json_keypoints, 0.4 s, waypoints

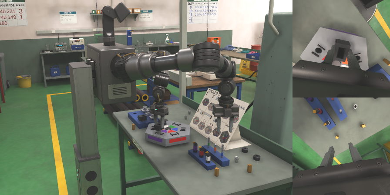R 470 -450 233, 0 0 -100, 92 -38 0, 44. L 333 8 114, 0 -1 -100, -49 87 -1, 36. Base. Camera -315 -1487 751, 34 90 -27, 93 -36 -2
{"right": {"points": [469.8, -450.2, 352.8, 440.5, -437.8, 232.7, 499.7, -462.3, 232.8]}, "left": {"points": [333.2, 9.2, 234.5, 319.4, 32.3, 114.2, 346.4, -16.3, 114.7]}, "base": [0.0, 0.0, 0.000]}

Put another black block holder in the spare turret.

{"right": {"points": [469.4, -450.8, 352.7, 440.1, -438.4, 232.6, 499.3, -462.8, 232.7]}, "left": {"points": [332.7, 8.6, 207.9, 321.5, 27.4, 87.7, 343.6, -12.4, 88.0]}}
